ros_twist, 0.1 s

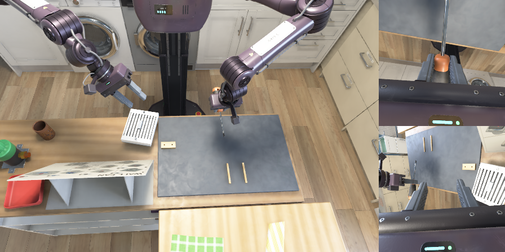R 456 -133 357, 23 60 -76, 5 -79 -61, 52. L 403 174 212, -28 -3 -96, 10 -99 0, 26. Base. Camera 916 -11 1000, -48 6 -87, 6 100 4

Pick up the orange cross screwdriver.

right_twist: {linear: {x: -0.091, y: 0.152, z: -0.059}, angular: {x: 0.11, y: 0.55, z: 0.30}}
right_gripper: {position: 0.052}
left_twist: {linear: {x: 0.003, y: -0.119, z: 0.029}, angular: {x: -0.14, y: 0.34, z: 1.04}}
left_gripper: {position: 0.000}
cmd_vel: {linear: {x: 0.000, y: 0.000}, angular: {z: 0.00}}
